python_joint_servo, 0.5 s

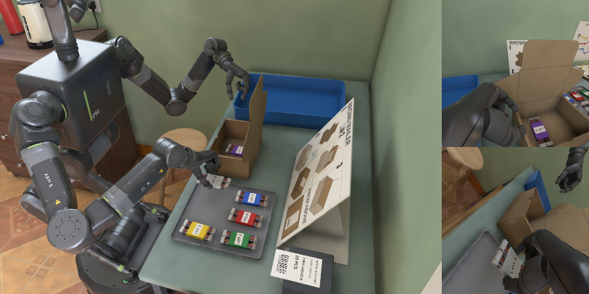R joints 58 40 -60 114 61 -60 -34, 477 -59 847, 46 -1 -89, 2 100 -1, 26, tips 15 19 124, 14 76 125, 6 44 64, -10 41 57, -21 40 52. L joints 27 22 24 116 62 -97 21, 470 272 958, 10 -67 -74, -99 0 -14, 15, tips 15 -26 125, 15 -68 125, 6 -44 74, -10 -40 66, -21 -39 60. Torso joints 238. Base. Camera 770 -780 1617, -26 73 -63, 95 30 -5
right.servo_j([1.013, 0.692, -1.054, 1.987, 1.057, -1.044, -0.590])
right.gripper.move(0.026)
right.move_thumb(0.015, 0.019, 0.124)
right.move_index(0.014, 0.076, 0.125)
right.move_middle(0.006, 0.044, 0.064)
right.move_ring(-0.010, 0.041, 0.057)
right.move_little(-0.021, 0.040, 0.052)
left.servo_j([0.478, 0.380, 0.415, 2.031, 1.082, -1.698, 0.370])
left.gripper.move(0.015)
left.move_thumb(0.015, -0.026, 0.125)
left.move_index(0.015, -0.068, 0.125)
left.move_middle(0.006, -0.044, 0.074)
left.move_ring(-0.010, -0.040, 0.066)
left.move_little(-0.021, -0.039, 0.060)
torso.move(0.238)
base.move(0.000, 0.000, 0.000)

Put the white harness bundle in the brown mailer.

right.servo_j([1.170, 0.448, -1.071, 1.910, 0.998, -1.186, -0.458])
right.gripper.move(0.011)
right.move_thumb(0.017, 0.040, 0.119)
right.move_index(0.018, 0.053, 0.120)
right.move_middle(0.006, 0.045, 0.063)
right.move_ring(-0.011, 0.042, 0.057)
right.move_little(-0.021, 0.041, 0.051)
left.move_thumb(0.015, -0.025, 0.125)
left.move_index(0.014, -0.068, 0.126)
